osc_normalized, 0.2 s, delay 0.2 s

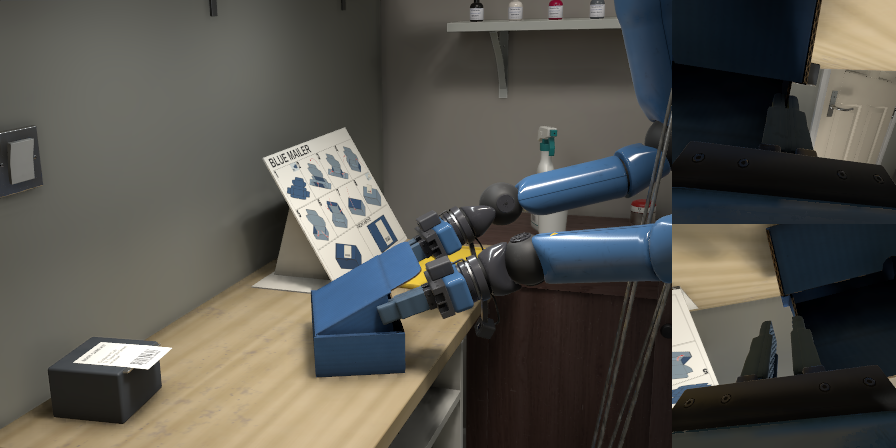R 468 -137 103, 88 21 -43, -20 98 7, 20. L 466 79 96, 94 12 -32, -12 99 2, 2. Base. Camera 426 1293 541, 9 -97 -25, -100 -8 -3

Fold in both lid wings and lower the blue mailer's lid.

[0.102, -0.073, 0.050, 0.126, 0.201, 0.146, 0.57, 0.000, 0.000, 0.000, 0.000, 0.000, 0.000, 1.00, 0.000, 0.000, 0.000]
